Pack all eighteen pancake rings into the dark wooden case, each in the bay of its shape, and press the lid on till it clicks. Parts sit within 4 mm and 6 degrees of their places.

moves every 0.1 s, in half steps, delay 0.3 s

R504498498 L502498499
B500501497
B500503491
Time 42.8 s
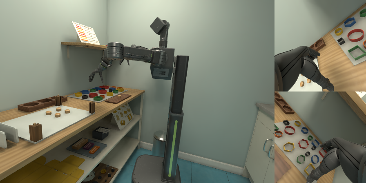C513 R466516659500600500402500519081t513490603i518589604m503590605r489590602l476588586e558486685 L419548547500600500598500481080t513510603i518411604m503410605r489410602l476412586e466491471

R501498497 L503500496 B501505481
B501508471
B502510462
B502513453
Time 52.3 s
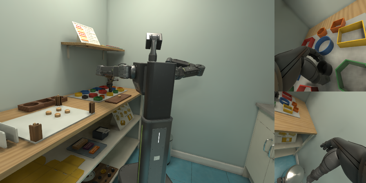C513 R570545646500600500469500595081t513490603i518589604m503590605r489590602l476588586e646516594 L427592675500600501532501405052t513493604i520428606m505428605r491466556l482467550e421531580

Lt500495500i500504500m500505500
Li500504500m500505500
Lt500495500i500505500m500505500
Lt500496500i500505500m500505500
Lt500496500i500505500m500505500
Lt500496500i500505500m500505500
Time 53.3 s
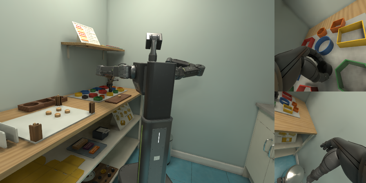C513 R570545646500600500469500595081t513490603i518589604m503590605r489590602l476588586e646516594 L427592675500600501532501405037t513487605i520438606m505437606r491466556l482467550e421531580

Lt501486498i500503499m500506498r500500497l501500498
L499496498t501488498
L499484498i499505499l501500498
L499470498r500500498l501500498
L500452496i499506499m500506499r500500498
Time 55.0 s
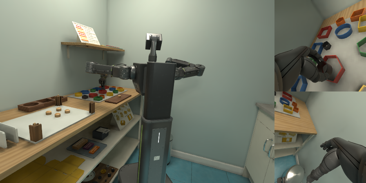C513 R570545645500600500469500595081t513490603i518589604m503590605r489590602l476588586e646516594 L404579642499600502554502416034t513485605i520440606m505438605r492465548l482465543e403524548

L402490357497470499500
L402490357497470499500
L402490357498470501500
L403488359500470500500
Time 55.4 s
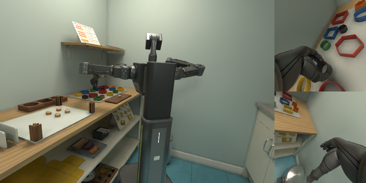C513 R569545645500600500469500595081t513490603i518589604m503590605r489590602l476588586e646516594 L388577620499600502567502426034t513485605i520440606m505438605r492465547l482465543e400524526

L403488359500470500500
L403488359500470500500
L403488360498470501500e531514415
L403490360498470501500e533520423
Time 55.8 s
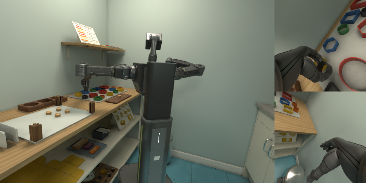C513 R569545645500600500469500595081t513490603i518589604m503590605r489590602l476588586e646516594 L372575597499600502579502438034t513485605i520440606m505438605r492464547l482465543e403526506

L403488360498472501500
L405490360498472501500
L405490360498470501500
L403490360498470501500
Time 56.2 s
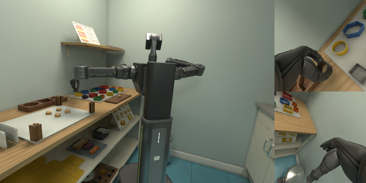C513 R569545645500600500469500595081t513490603i518589604m503590605r489590602l476588586e646515594 L356574574499600501588502452034t513485605i520440606m505438605r492464547l482465543e408529493

L403492360500470500500
L403494360500470500500
L405500360499470503500e506506490
L406516361499470503500e497510504
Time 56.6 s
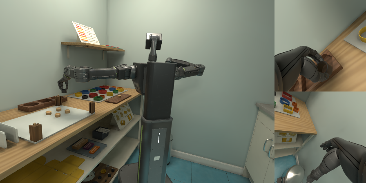C513 R569545645500600500469500595081t513490603i518589604m503590605r489590602l476588586e646515594 L340572551499600501594501467034t513485605i520440606m505438605r492464547l482465543e412530486

L408534365499472503500
L410548368498472501500
L412554374498474501500
L428544397499478503500
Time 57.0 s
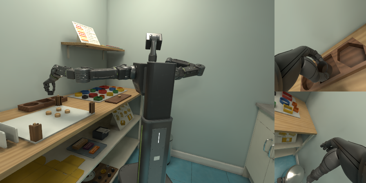C513 R569545645500600500469500595081t513490603i518589604m503590605r489590602l476588586e646515594 L326574531499600501598501481034t513485605i520440606m505438605r492464547l482465543e413531486

L447530426497484504500
L470514459497490504500
hold
hold
